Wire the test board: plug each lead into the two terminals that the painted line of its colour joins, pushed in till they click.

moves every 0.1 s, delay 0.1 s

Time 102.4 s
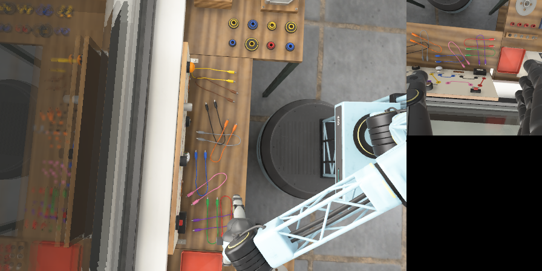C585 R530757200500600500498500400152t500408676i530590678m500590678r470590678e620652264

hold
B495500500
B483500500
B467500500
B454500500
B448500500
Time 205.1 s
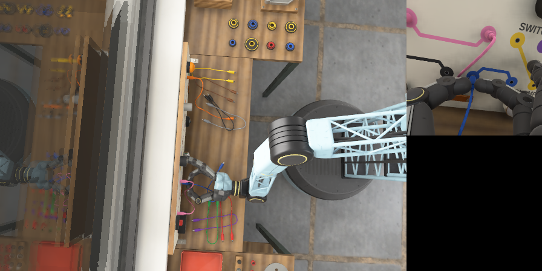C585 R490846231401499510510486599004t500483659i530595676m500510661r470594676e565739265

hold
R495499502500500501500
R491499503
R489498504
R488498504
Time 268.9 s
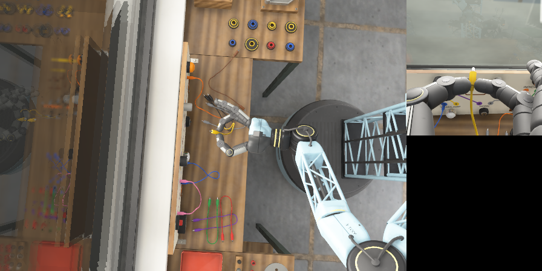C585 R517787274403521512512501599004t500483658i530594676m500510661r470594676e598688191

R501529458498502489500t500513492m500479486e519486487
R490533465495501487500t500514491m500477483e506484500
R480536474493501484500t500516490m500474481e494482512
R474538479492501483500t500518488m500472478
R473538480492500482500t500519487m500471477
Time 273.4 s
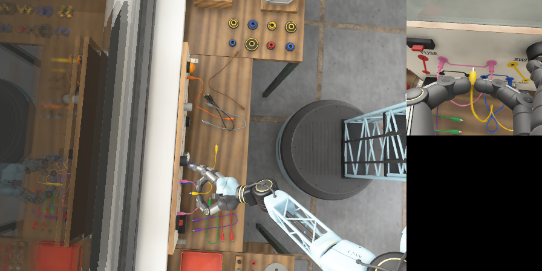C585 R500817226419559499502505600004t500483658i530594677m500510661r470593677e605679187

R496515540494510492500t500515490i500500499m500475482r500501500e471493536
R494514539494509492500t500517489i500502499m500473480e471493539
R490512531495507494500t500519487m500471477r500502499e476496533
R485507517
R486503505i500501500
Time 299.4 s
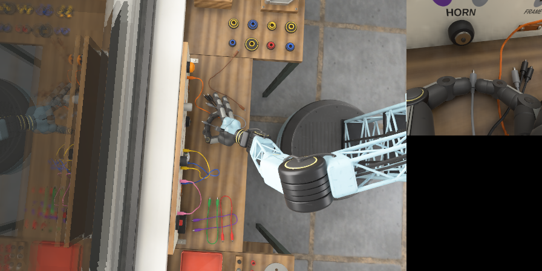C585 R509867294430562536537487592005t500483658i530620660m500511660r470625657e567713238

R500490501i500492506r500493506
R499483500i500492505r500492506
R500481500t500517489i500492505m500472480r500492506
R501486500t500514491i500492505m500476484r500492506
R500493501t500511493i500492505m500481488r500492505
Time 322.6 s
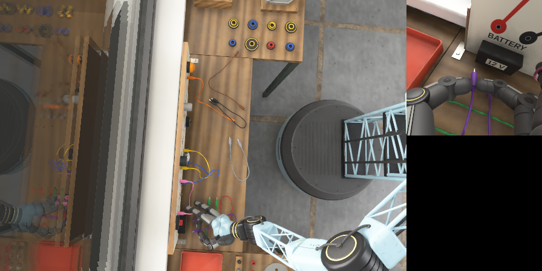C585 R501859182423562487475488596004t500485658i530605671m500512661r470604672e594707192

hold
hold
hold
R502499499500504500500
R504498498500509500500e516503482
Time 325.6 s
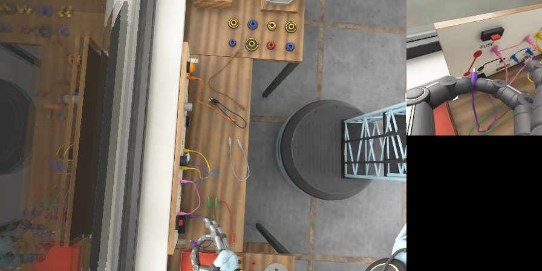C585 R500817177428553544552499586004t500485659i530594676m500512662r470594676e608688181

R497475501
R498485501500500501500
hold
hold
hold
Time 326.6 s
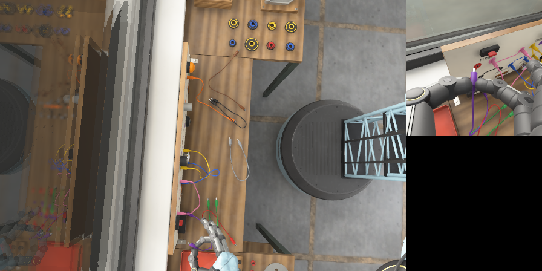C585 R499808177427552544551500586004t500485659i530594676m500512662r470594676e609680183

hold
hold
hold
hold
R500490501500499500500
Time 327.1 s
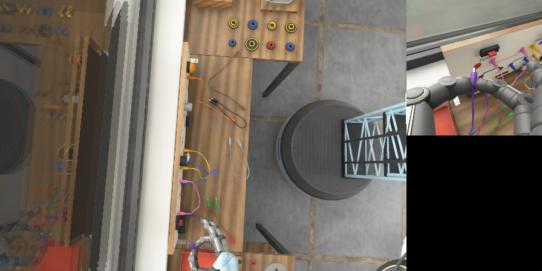C585 R499808177427552544551500586004t500485659i530594676m500512662r470594676e609680183

R500481502501498501500e508485499
R500476502501498502500t500511493m500481488e509483499
R500477502501498502500t500510494m500482489e508484500
R499478503501498501500e508482502
R499477503501498501500
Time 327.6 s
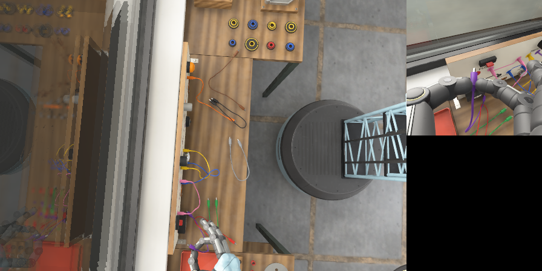C585 R498798178424550542548500588004t500485659i530594676m500512662r470594676e613673183

R500476503501498502500
R499477502500498502500
R499478502501498501500
R499477502501498501500
R500477503501498502500
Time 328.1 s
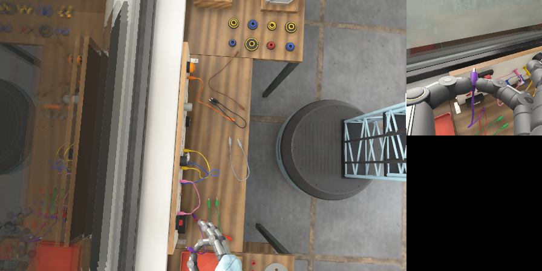C585 R498786179421548539544500590004t500485659i530594676m500512662r470594676e616664184

R500477502501498502500
R500478503501498502500
R499477503500498502500e509484503
R499478503500498501500e509485503
R500481501501498501500
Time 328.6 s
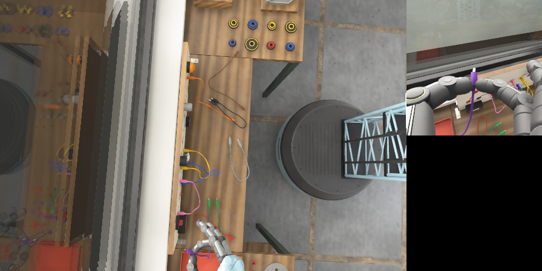C585 R497774180418545536541501591004t500485659i530594676m500512662r470594676e620655186

R499488501
hold
hold
hold
hold
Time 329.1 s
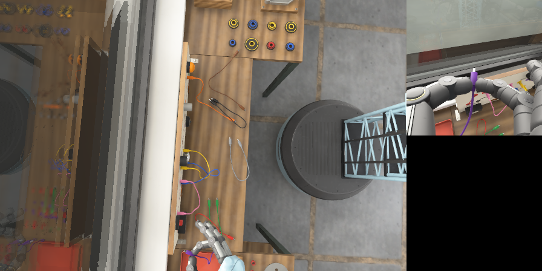C585 R497770181417544535539500592004t500485659i530594676m500512662r470594676e622652187

hold
hold
hold
hold
hold
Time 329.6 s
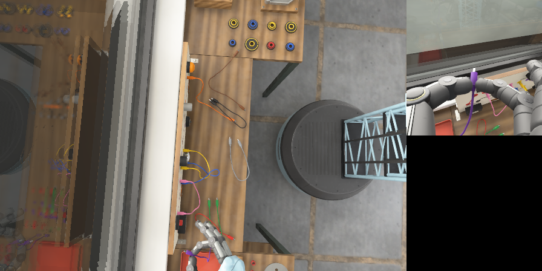C585 R497770180417544535540500592004t500485659i530594676m500512662r470594676e622652187

hold
hold
hold
hold
hold
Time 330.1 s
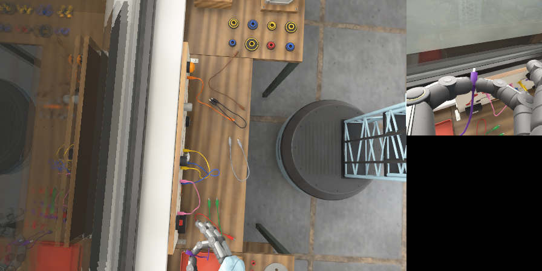C585 R497770180417544535540500592004t500485659i530594676m500512662r470594676e622652187

hold
hold
hold
hold
hold
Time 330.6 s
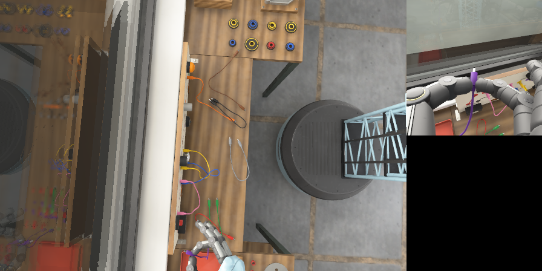C585 R497770180417544535540500592004t500485659i530594676m500512662r470594676e622652187

hold
hold
hold
hold
hold
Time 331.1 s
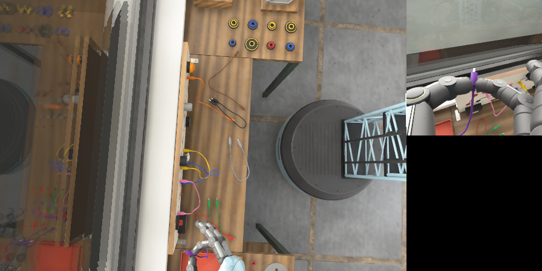C585 R497770180417544535540500592004t500485659i530594676m500512662r470594676e622652187

hold
hold
hold
hold
hold
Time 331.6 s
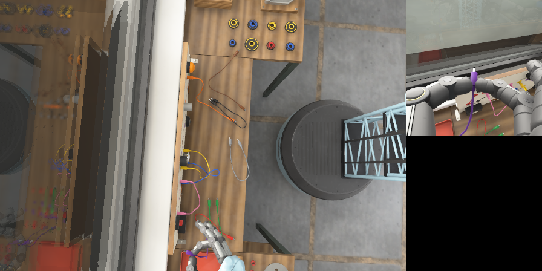C585 R497770180417544535540500592004t500485659i530594676m500512662r470594676e622652187

hold
hold
hold
hold
hold
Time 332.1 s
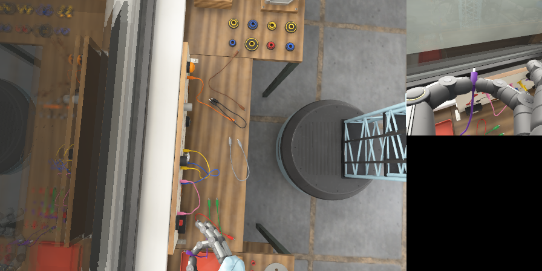C585 R497770180417544535540500592004t500485659i530594676m500512662r470594676e622652187

hold
hold
hold
R506500503500498502500
R513500507501496504500
R518499512502494506500
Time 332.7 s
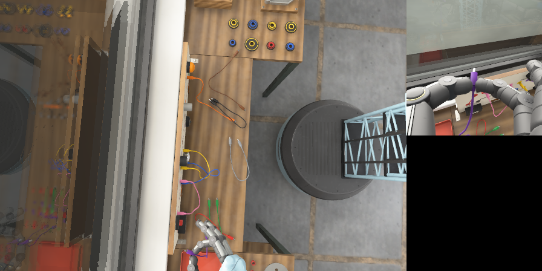C585 R498770181417543535539501592004t500485659i530594676m500512662r470594676e623651187

R518499517502494506500
R514501523502495505500
R510501527501497504500
R512500532501496504500
R515499536502495505500e502497501
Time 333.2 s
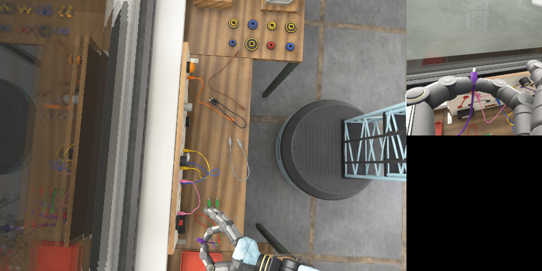C585 R506770192410533527529501596004t500485659i530594676m500512662r470594676e629649184

R519500542502494506500e499498502
R519500546501494506500e493499505
R514500552501494504500t500512493m500481488e486499510
R509500556501496503500t500511493e481499514
R506501557500497501500t500511494m500482489e477500518
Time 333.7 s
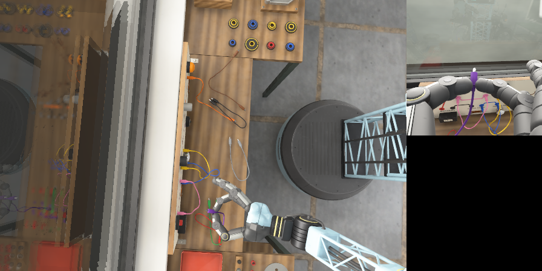C585 R514770216405525517518501598004t500485659i530594676m500512662r470594676e626648187

R504501557500497500500e475500521
R502500557500498500500e473501523
R501501557500498500500e471503524
R497501556500498500500e470506525
R494502556500498500500t500511493m500481488e469509527
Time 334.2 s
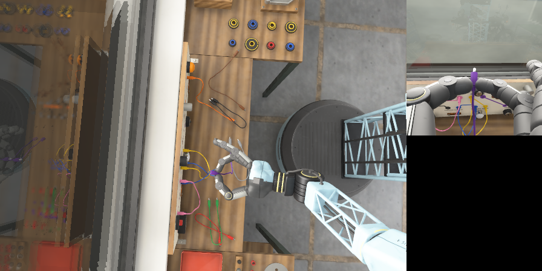C585 R515770246404524513513501599004t500485659i530594676m500512662r470594676e613648198

R492504554m500482489e469510528
R491504552500499500500e470511528
R492503544e475510526
R494502537500499500500e480508522
R494502530e483508519
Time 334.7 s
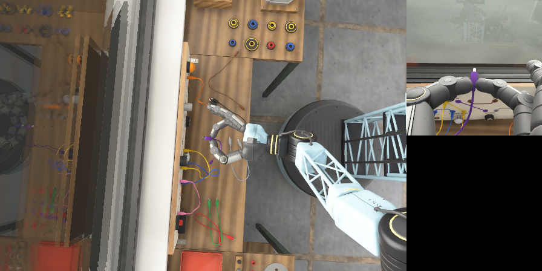C585 R511772272403524510511501599004t500485659i530594676m500512662r470594676e597653212

R492503527e485508516
R490509524500500499500e485511515
R489517520500500498500e484516514
R492525512500500497500e485520508
R496531503499500496500e487522503
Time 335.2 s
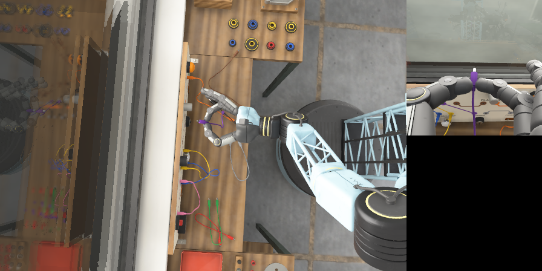C585 R506777284404526510510501599004t500485659i530594676m500512662r470594676e588659221

R499534494499500494500m500481488e492519498
R500535488498501492500e496514496
R499536479497501490500e500507494
R498538473496502488500t500513491m500478485e502503493
R497540469495502486500t500515490m500475483e502500496
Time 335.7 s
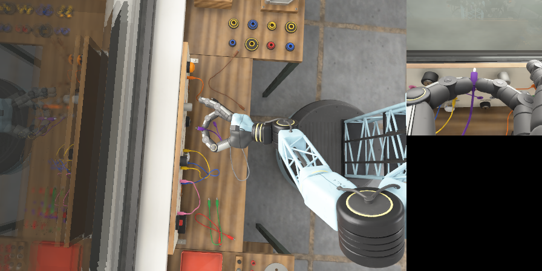C585 R505794280407536509511503599004t500485659i530594676m500512662r470594676e584668220

R496539468494502485500t500517488m500472480e502498498
R493539468492502483500t500519487m500470478e499497504
R490539469492502483500t500520486m500468475
R485534474493502484500
R482528480494501487500
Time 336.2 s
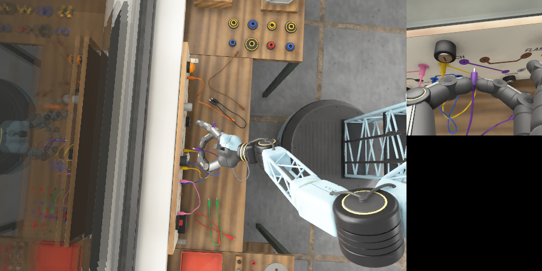C585 R502818262422563507518511598004t500485659i530594676m500512662r470594676e584669220

R479517488496501492500
R481509496498500496500e494505510
R488502500e497503505
Rt500519487m500469477e499500503
R500499501t500516489i500497501m500474482r500497501
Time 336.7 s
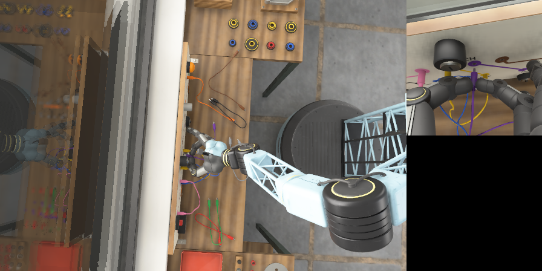C585 R493825257429571504520514597004t500485659i530594676m500512662r470594676e580671226

Rt500512492i500494502m500479486r500494503
Rt500510493i500496501m500482489r500496502
Ri500500501r500500501
R498500500i500503499r500503499
R493501500501500500500
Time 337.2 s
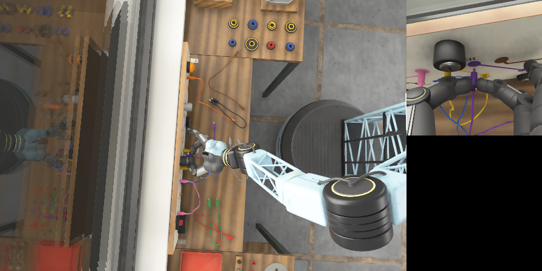C585 R493825257429571504520514597004t500485659i530591678m500512662r470591678e580671227

R492501500501500501500
R495499500i500502499r500502499
R498498501500500504500t500511493
R499499501499500509500t500513492m500478486
R500501501499500513500t500514491m500477485
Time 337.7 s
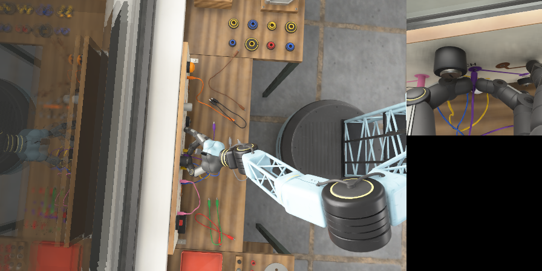C585 R491825257426568505519514597004t500485659i530594677m500512662r470594677e579672226

R500501501499501515500t500513492m500478486
R500501501499501515500t500514491m500477485e499528484
R500501501499501515500t500513492m500478486r500499500
R500501501499501515500t500511493i500499501m500480488
R500502501498501516500t500513492m500478486
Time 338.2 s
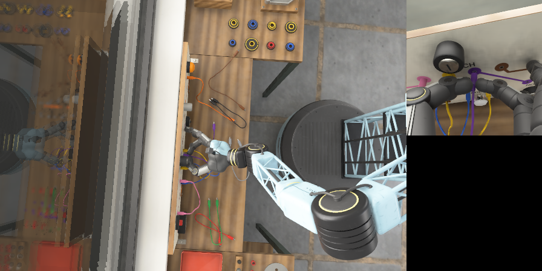C585 R491825258412547504516521597004t500485659i530594677m500512662r470594677e579685219

R500502501498501516500t500515490i500500499m500476483r500501500e497536492
R500502501498501515500t500516489i500501499m500473481
R500502501498502515500t500518487m500470478
R500502501498502516500t500517489i500501500m500472481
R499502501498503516500t500518487m500470478
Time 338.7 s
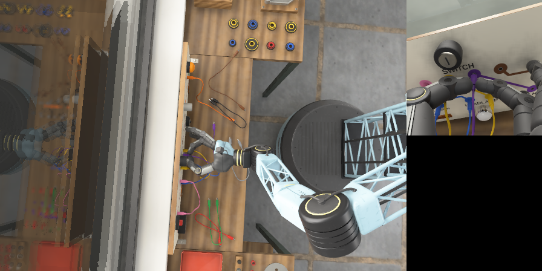C585 R491825258403522505512528595003t500485659i530594676m500512662r470594677e577701216

R499502500498504515500t500520486m500468476e499534498
R499502500498504513500
R499502500498504511500
R499500501498503508500
hold
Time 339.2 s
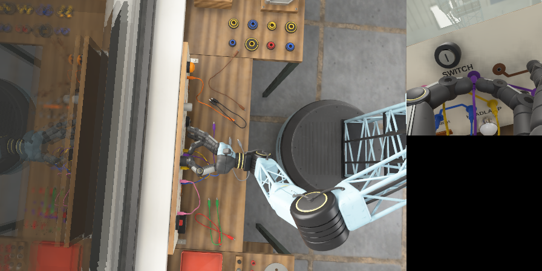C585 R491826258401499511511534593003t500485659i530594676m500512662r470594677e577717216

hold
hold
R495500501
R492500502
R490500503
R489500503
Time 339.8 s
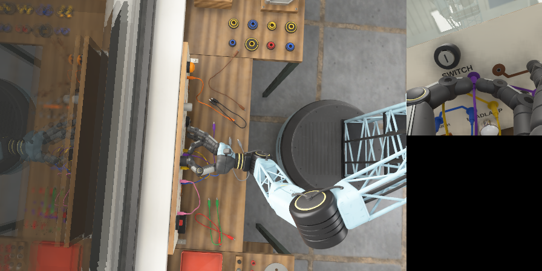C585 R491826259401498512510535593004t500485659i530594676m500512662r470594677e576718217

R491500502
hold
hold
R496500500t500510494m500482489
R499500499t500501500m500499500
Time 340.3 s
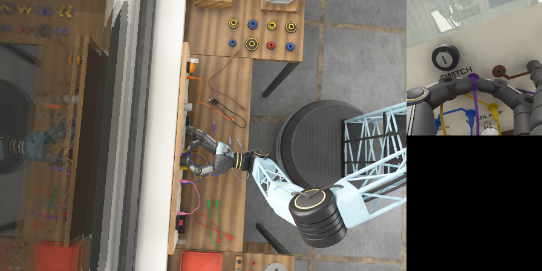C585 R490826259401498512510535593004t500485659i530594676m500512662r470594677e576719217

R501500499t500499500m500501500
R502500499m500499500
R505499500499499498500m500501500e502496496
R509498500499498495500t500499500
R511496500499497490500t500496499i500507497m500505499r500507496
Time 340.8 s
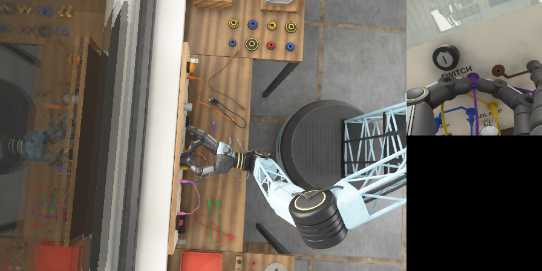C585 R491825259401499511510535593005t500485659i530594676m500513662r470594677e576718216

R509496501498495486500t500493499i500517491m500507498r500517491
R507495502498494484500t500490499i500520488m500509498r500519489
R508496502498494484500t500493500i500519487r500518488
R508495501498494484500i500515489r500513490e501462507
R508495501498494483500i500510492r500511491e502462508
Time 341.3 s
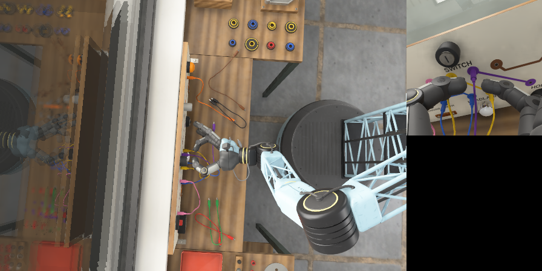C585 R496824259403524502510536593023t500476658i530616664m500522660r470615665e576702218

R507495502498494483500i500506495e502461511
R507495502498494484500r500505496
R506496502499494486500
R504496501499496490500i500501499
R502498501499498494500
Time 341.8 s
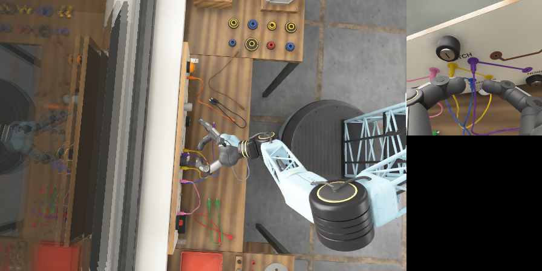C585 R500822259413549491510535593025t500475658i530624658m500523660r470625657e577683224

hold
hold
hold
R502504505503505500500
R504508512505511499500e506507482
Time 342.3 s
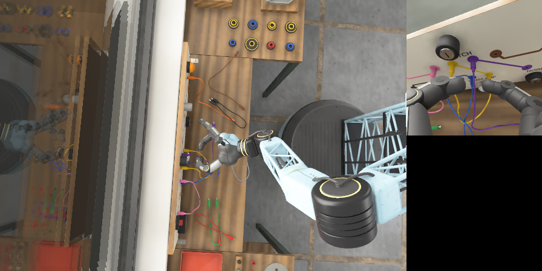C585 R500822260415552491512535593025t500475658i530624657m500523660r470625657e577680226

R507512516506515497500e509509475
R508513519507518496500
R508514520508519496500
R508514520508519496500
R508514519507519495500
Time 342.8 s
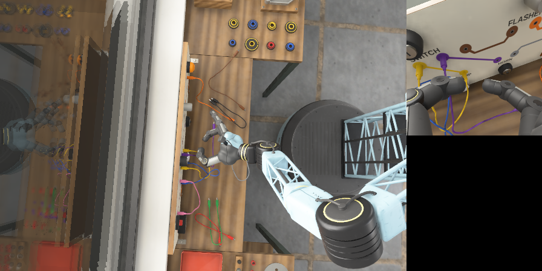C585 R504829270420556521539523589025t500475658i530624657m500523660r470625657e581684215

R508514520507520495500e517521465
R508514520506520494500e519528463
R508513518506519494500
R507510515505515495500
R506509512503512496500
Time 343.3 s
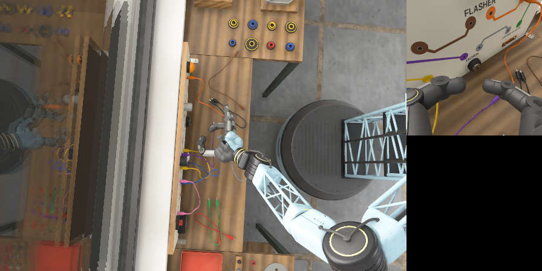C585 R508836281437559551568509573025t500475658i530624657m500523660r470625657e589696199

R505507512503511496500
R504506510503510497500
R503504506503507498500
R503502505502505498500
R502501504501503499500
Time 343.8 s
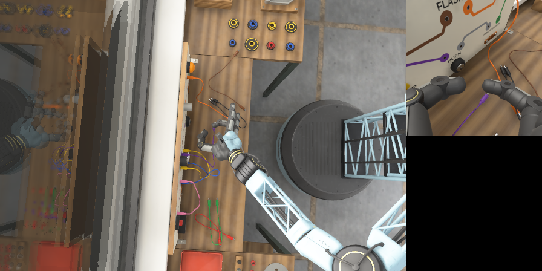C585 R510839285450560562579502562025t500475658i530624657m500523660r470625657e602716183

R501502502500502499500
R500503503500503499500
R500504504501504499500
R501503504501503499500
R502502502500502499500e500504499
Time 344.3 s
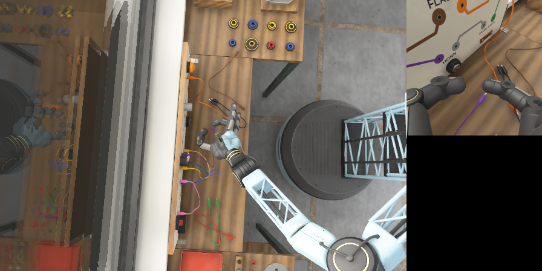C585 R510841287453560565581501558025t500475658i530624657m500523660r470625657e597712188

R502500501500503499500e499502501
R501502503501503499500e492492509
R500502505501503499500e486488513
R501503504500503498500e489491513
R500501501500503498500e489489514
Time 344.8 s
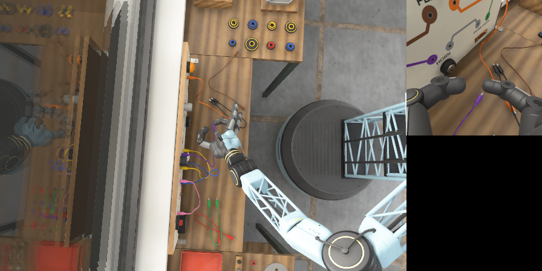C585 R512842289458561568584498554025t500475658i530624657m500523660r470625657e594710191

R501504507501507497500e480486526
R505509515502512495500e471486540
R506515514501515494500
R508524507501514494500
R508527499500510496500
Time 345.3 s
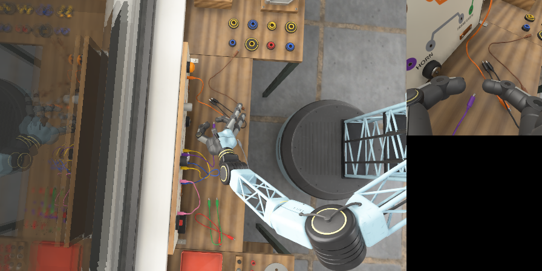C585 R514847294476562575592490537025t500475658i530624657m500523660r470625657e582705207

R507528492
R504520490
R502510495500500500500
hold
hold
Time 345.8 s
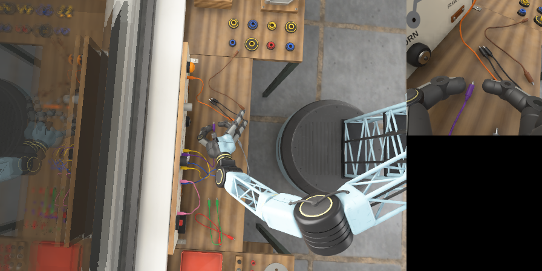C585 R516857291483562577594488531025t500475658i530624657m500523660r470625657e578712214

hold
R501507498
R501514496
R502517495
R501514495499500501500
